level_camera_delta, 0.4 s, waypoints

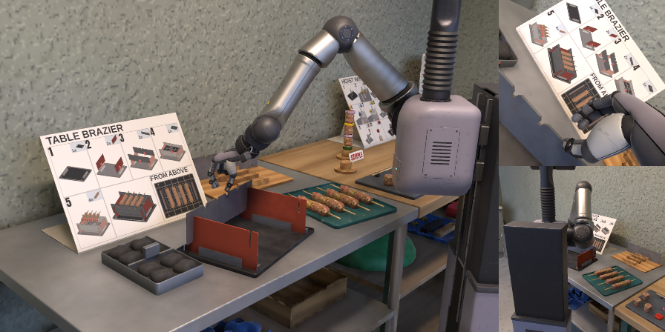R -62 508 1434, -11 99 5, -86 -12 49, 22, tips 13 22 104, 20 57 105, 5 56 105, -8 34 55. Base. Camera 641, 1 30 95, 100 -2 0

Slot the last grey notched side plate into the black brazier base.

R496490657497513496501t500499500i500500500m500500500r500500500 B500500500
